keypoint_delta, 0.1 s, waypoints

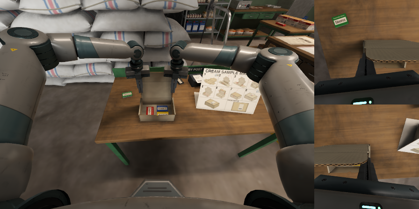R 104 480 538, 0 100 3, 99 0 -15, 2. L -107 480 537, 0 100 3, 99 0 16, 2. Base. Head 0 49. Camera 674, 0 76 65, 100 0 0

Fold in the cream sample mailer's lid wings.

R499523434506488565497490566 L501523434495488565504489566 B499501500 E499500
